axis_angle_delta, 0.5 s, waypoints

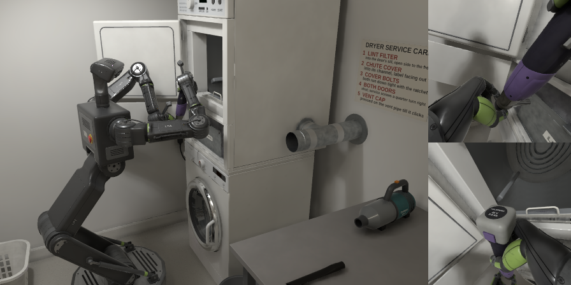R 491 57 443, -6 87 -50, 100 3 -8, 31, tips 15 20 125, 21 64 125, 4 69 126, -12 72 121, -27 65 108. L 465 98 254, 82 2 -58, -12 -97 -21, 12, tips 16 -29 124, 16 -66 125, 7 -46 63, -10 -43 56, -22 -41 51. Base. Camera -516 -1725 914, 52 77 -36, 83 -56 -1

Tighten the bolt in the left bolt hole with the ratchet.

right position: 0.9 -0.1 -1.0; rotation: 0.99 -0.11 0.00 10.3; gripper: 1.6; thumb: 0.2 2.0 -0.4; index: 0.0 -0.2 0.0; middle: 0.0 -1.5 -0.5; ring: 0.0 -0.4 -0.1
left position: 1.5 3.4 0.2; rotation: 1.00 -0.03 0.05 11.4; gripper: 0.0; thumb: 0.6 -3.2 -1.4; index: 0.5 2.9 -1.2
